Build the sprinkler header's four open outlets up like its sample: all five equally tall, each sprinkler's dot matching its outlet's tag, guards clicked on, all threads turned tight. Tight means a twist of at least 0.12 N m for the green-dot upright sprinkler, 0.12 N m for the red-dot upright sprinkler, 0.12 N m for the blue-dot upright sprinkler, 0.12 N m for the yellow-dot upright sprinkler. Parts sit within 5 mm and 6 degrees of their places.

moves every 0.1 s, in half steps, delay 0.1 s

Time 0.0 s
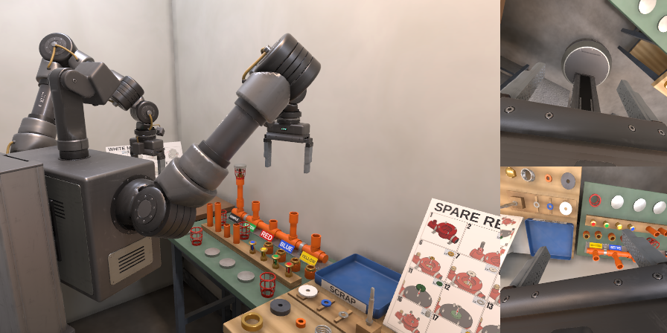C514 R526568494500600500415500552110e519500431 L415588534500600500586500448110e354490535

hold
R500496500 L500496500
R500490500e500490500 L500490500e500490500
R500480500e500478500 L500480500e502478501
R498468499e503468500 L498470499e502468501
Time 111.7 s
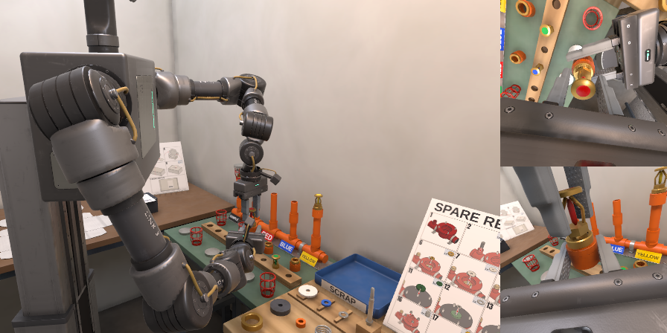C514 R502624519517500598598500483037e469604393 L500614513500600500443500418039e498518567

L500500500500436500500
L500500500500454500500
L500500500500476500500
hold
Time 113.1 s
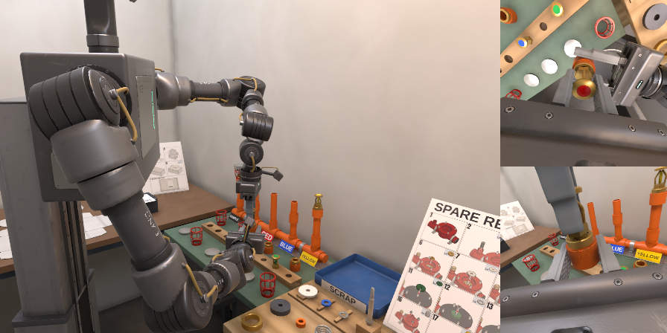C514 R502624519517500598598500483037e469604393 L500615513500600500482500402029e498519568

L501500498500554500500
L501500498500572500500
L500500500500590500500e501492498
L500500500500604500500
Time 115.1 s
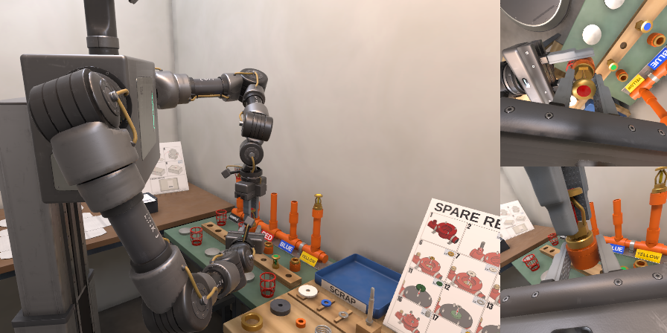C514 R502624519517500598598500483037e469605392 L501615513500600501563499577029e500514565

L498500499499610502500
R500500500 L497500500499610502500e500490500
L499498502500610500500
L499498502500610500500
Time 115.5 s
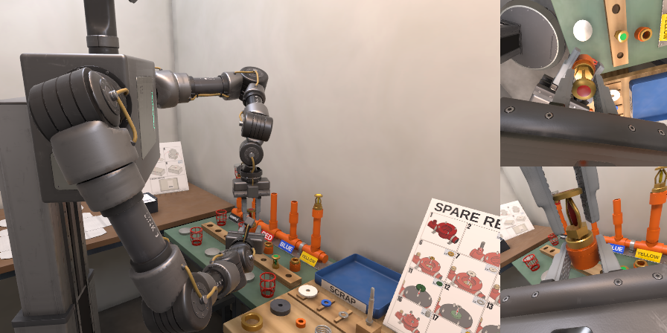C514 R502624519517500598598500483037e469605393 L501615513500600500600500506029e500512564

L498500499499608502500
L500500500502608501500
L500498500502598501500e503492492
L500498500500584500500
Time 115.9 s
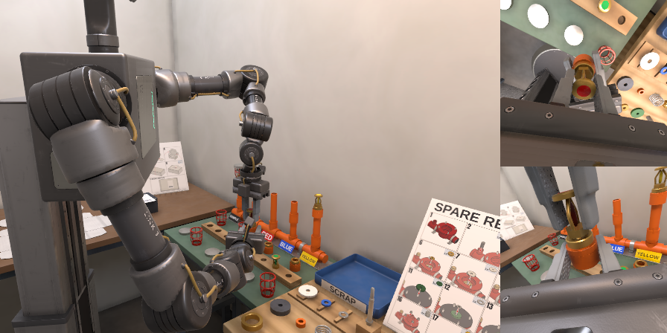C514 R502624519518500598598500482037e469605393 L500615513500600500573500431029e500511563

L500498500500564500500
L500498500500544500510
L500498500500524500500
hold
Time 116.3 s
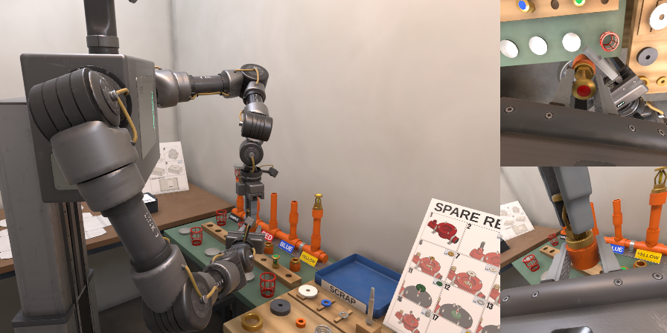C514 R502624519518500598598500482037e469605393 L500615513500600500531500405029e500510563

hold
hold
hold
L498502499500484500500e501498498
L498502499500464500500
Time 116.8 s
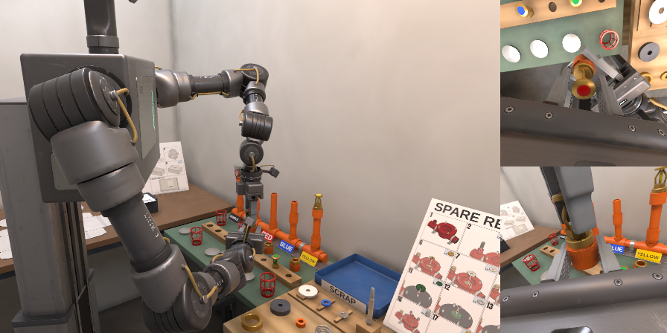C514 R502624519517500598598500483037e469605393 L500615513500600500528500404039e500510563

L500500500500444500500
L500500500500426500500
L500500500500410500500e500504500
L500500500500398500500
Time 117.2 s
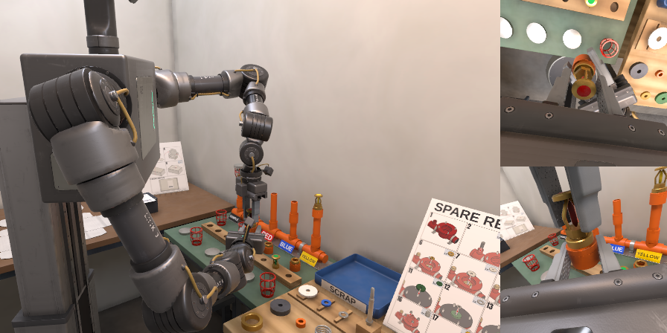C514 R502624519517500598598500483037e469605393 L500615513500600500563500422039e500511563

L500500500500392500500
L499500502500390500500e499502502
L498500499500390500500
L498498499500390500500
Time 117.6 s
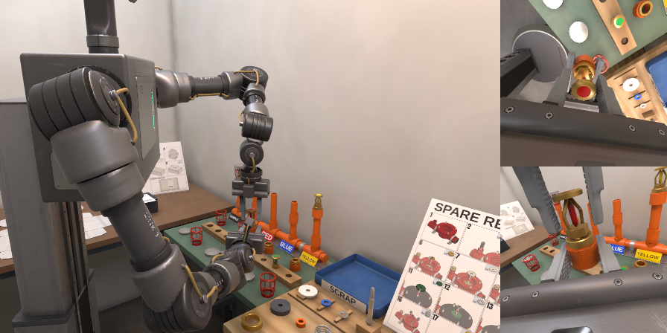C514 R502624519517500598598500483037e469605393 L500615513500600500600500490039e500512564

L498498499500390500500
L500500500500390500500
L500500500500390500500e499504502
L500500500501390498500
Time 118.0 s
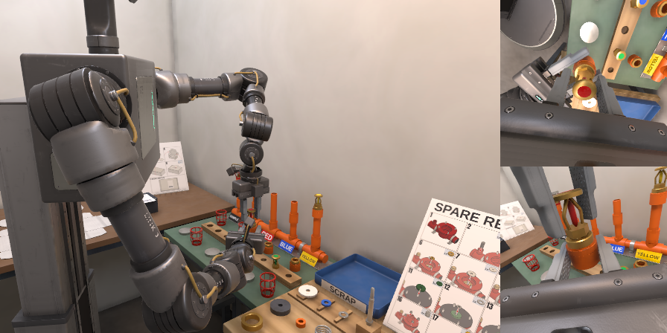C514 R502624519517500598598500483037e469605393 L500615513499600500575500566039e499514565

L500500500501390498500
Re498500499 L498500499500390500500e498506503
L500500500500390500500
L500500500500390500500
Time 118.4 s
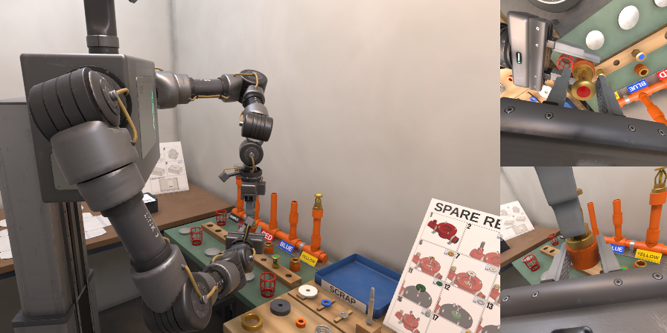C514 R502624519517500598598500483037e469605393 L500615513500600500502500600039e499515565

L500500500498390499500e498504503
L500500500500390500500
L500498500500390500500
L498500499500390500500
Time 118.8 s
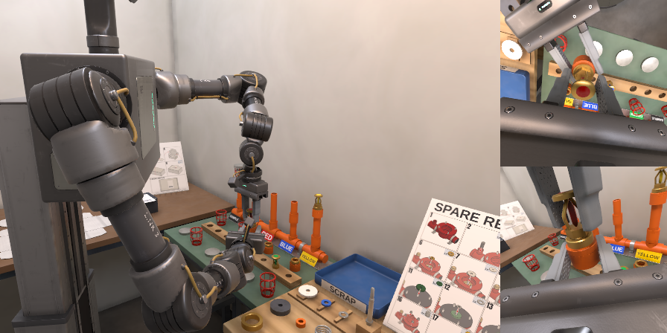C514 R502624519517500598598500483037e469605393 L500615513500600500428500569039e499516566

L498500499500390500500e502502501
L500500500500390500500
L500500500500392500500
L498500499500390500500
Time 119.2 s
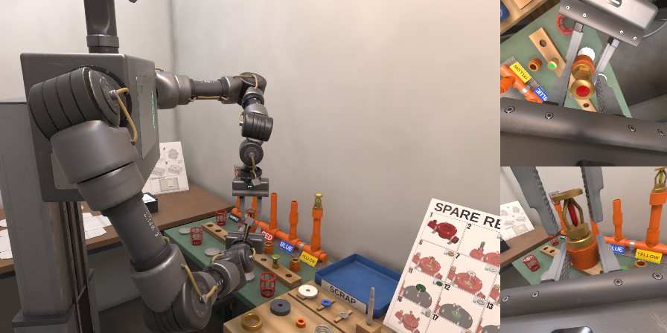C514 R502624519517500598598500483037e469605393 L500615513500600500400500494039e499517567

L500498500500390500500e499502504
L500500500500392500500
L500500500500402500500
L500500500500416500500
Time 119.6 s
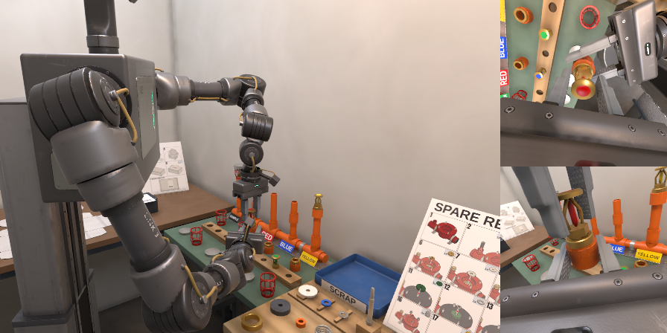C514 R502624519517500598598500483037e469605393 L500615513500600500436500423039e498518567

L500500500500436500500e500500500
L500500500500456500500
L501500498500476500500
L498500499
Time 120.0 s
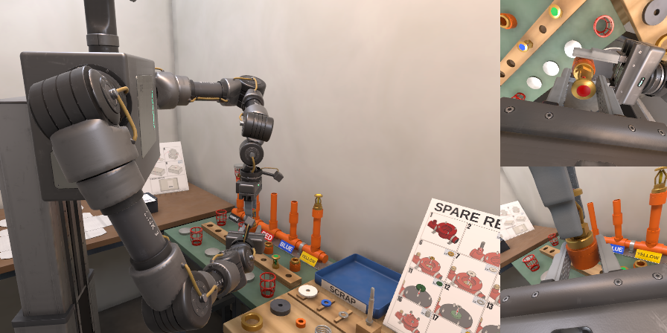C514 R502624519517500598598500483037e469604393 L500615513500600500480500402039e498519567

hold
L500498500500502500462
hold
L500500500
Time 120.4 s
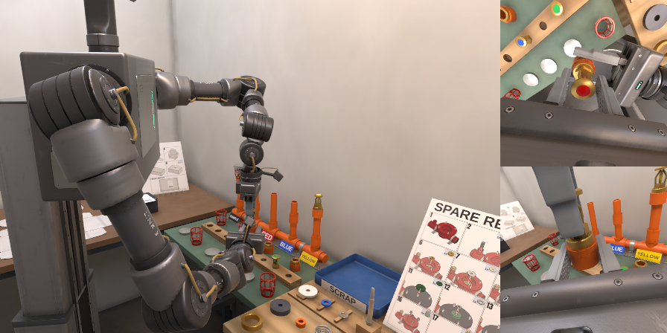C514 R502624519517500598598500483037e469604393 L500615513500600500483500401039e498519567

hold
L500500500500502500500
L500500500500516500500
L500500500500534500500
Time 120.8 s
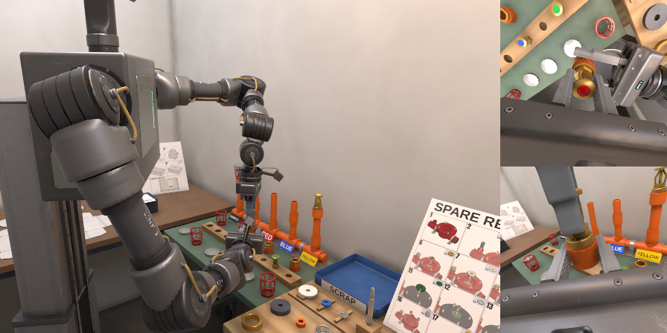C514 R502624519518500598598500482037e469604393 L500615513500600500483500402029e498519567

L500500500500554500500
L498500499500572500500
L498500499498590499500e501490498
Re498506499 L498500499498604499500
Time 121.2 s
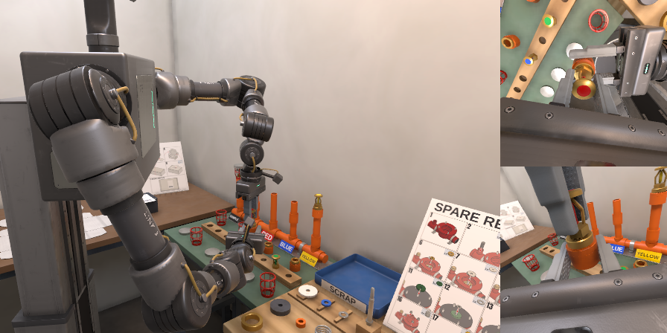C514 R502624519517500598598500483037e469604393 L500615513500600500447500415029e498519567

L500500497500610500500
L501498498500612500500
L498502499500612500500
L498500499500610500500
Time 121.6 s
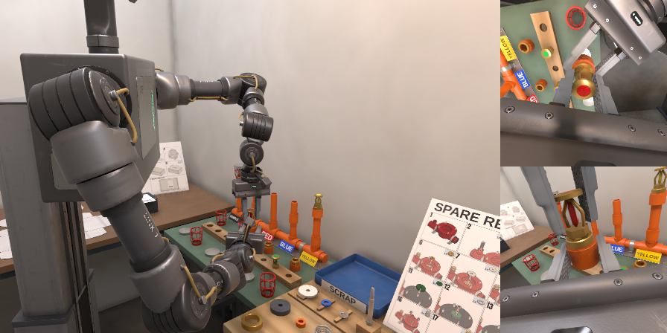C514 R502624519517500598598500483037e468605393 L500615513500600500402500480029e499517566

Re499500502 L498500499500610500500e501494498
L498500499500610500500
L498500499500612500500
L498500499499612502500e501492498
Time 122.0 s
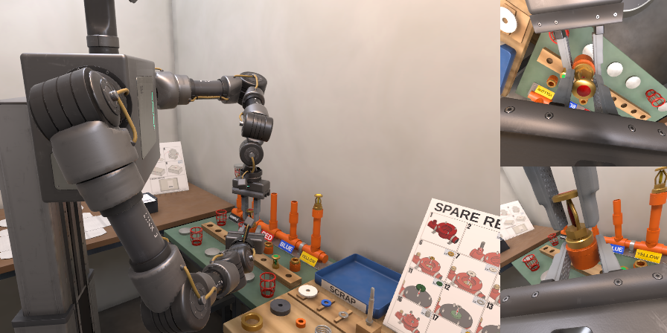C514 R502624519517500598598500483037e468605393 L500615513500600501419500558029e499516566

L498500499499612502500
L498500499497610500500
L498500499497610500500e499492502
L498500499500610500500
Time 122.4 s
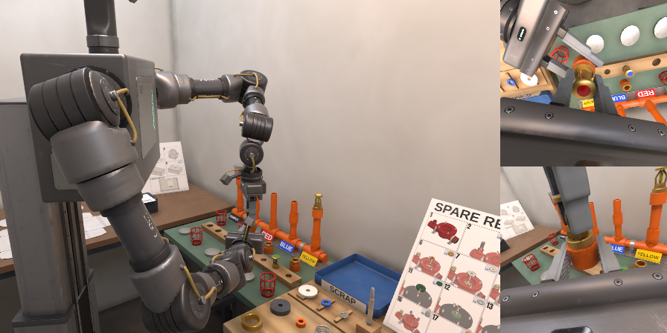C514 R501624519517500598598500483037e468605393 L500615513500600501488499599029e499515565

L498500499500612500500
L498500499499612502500
L498500499499612502500e500492500
L498500499499610502500
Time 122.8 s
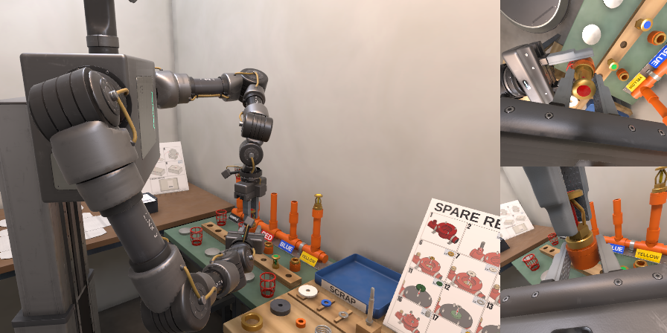C514 R502624519517500598598500483037e468605393 L501615513500600501566499575029e500514564

L498500499499610502500
L498500499499610502500
L498500499499610502500e499494502
L497500500499610502500
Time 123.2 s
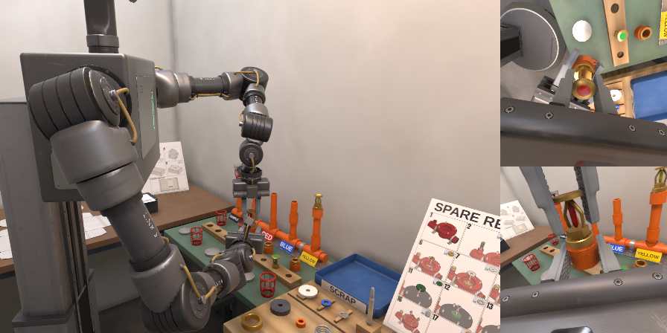C514 R502624519517501598598500483037e468605393 L501615513501600501600499503029e500512564

L498500499499598502500
L498500499500584503500e502490497
L497500500502568501500
R497498500502496501500 L497500500500552500500
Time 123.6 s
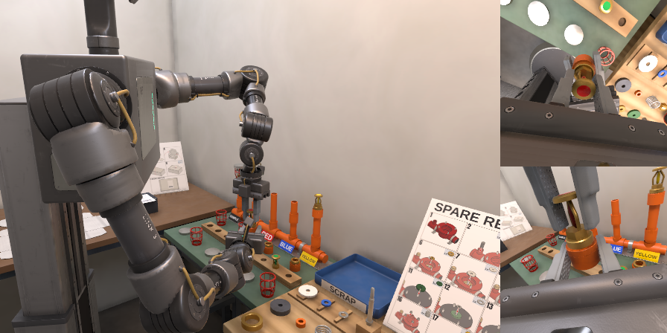C514 R502624519520500598598500480038e467606393 L501615513500600500578500437029e500511563

L500500500500528500500
hold
hold
hold
